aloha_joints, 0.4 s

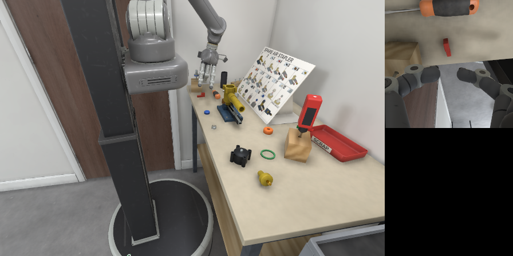R joints -78 49 -43 113 39 61 89, 359 340 922, -22 2 -97, -27 -96 4, 25, tips 0 -25 158, 30 125 157, 0 23 160, -30 123 158. Torso joints 861. Base. Camera 2 -681 1295, 23 81 -54, 96 -28 -1
[-1.357, 0.855, -0.745, 1.980, 0.675, 1.072, 1.546, 0.16, 0.000, -0.025, 0.158, 0.030, 0.125, 0.157, 0.000, 0.023, 0.160, -0.030, 0.123, 0.158, 0.861, 0.000, 0.000, 0.000]

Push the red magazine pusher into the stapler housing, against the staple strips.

[-1.353, 0.929, -0.784, 1.933, 0.700, 1.170, 1.704, 0.16, 0.000, -0.026, 0.157, 0.030, 0.124, 0.157, 0.000, 0.023, 0.160, -0.030, 0.125, 0.157, 0.861, 0.000, 0.000, 0.000]
